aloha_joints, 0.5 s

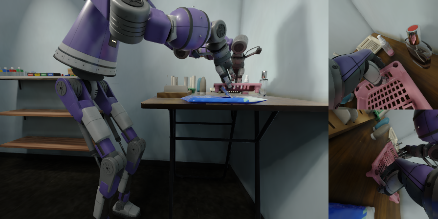R joints 66 13 -56 82 48 -53 -49, 546 78 805, 43 0 -90, 2 100 1, 18, tips 16 29 124, 24 65 125, 6 61 125, -10 41 57. L joints 73 18 -33 54 -1 -98 99, 606 326 804, 0 -1 -100, -3 -100 1, 13, tips 15 -29 124, 24 -59 125, 6 -55 125, -10 -41 58. Torso joints 435. Base. Camera 505 -597 806, -34 93 -16, 94 34 0
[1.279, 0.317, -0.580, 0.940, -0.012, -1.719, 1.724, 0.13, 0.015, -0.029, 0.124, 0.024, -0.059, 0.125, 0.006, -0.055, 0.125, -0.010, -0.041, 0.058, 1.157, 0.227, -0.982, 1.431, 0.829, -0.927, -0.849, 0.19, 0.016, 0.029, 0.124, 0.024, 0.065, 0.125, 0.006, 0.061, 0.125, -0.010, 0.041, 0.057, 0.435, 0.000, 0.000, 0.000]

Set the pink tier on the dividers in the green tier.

[1.415, 0.273, -0.652, 1.007, 0.023, -1.734, 1.475, 0.00, 0.016, -0.044, 0.120, 0.022, -0.051, 0.123, 0.006, -0.049, 0.122, -0.010, -0.042, 0.057, 1.117, 0.268, -0.905, 1.815, 0.497, -1.255, -0.339, 0.04, 0.016, 0.045, 0.120, 0.023, 0.057, 0.124, 0.006, 0.054, 0.122, -0.010, 0.042, 0.056, 0.435, 0.000, 0.000, 0.000]
